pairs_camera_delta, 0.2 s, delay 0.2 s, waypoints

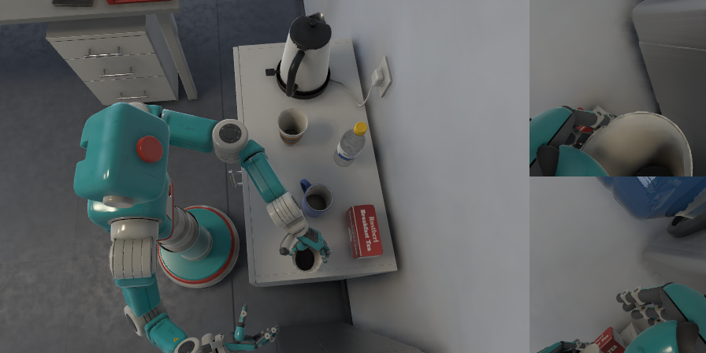R -8 293 725, 52 -84 16, 86 51 -7, 63, tips 10 -8 81, 14 69 82, 3 70 83, -8 70 80, -19 69 68. L 106 193 841, -9 71 70, -99 -16 3, 63, tips 10 13 79, 14 -71 81, 3 -71 81, -8 -65 81, -19 -65 69. Camera 1018, 0 -31 -95

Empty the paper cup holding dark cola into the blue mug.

R: position x=+0 y=+0 z=+0 | L: position x=+22 y=-59 z=-38 rotation rx=+0.4 ry=+1.5 rz=-4.9 grip=-4 thumb thumb_x=-1 thumb_y=-9 thumb_z=+2 index index_x=-1 index_y=+10 index_z=+3 middle middle_x=+0 middle_y=+0 middle_z=+0 ring ring_x=+0 ring_y=+2 ring_z=+0 little little_x=+0 little_y=+0 little_z=+0
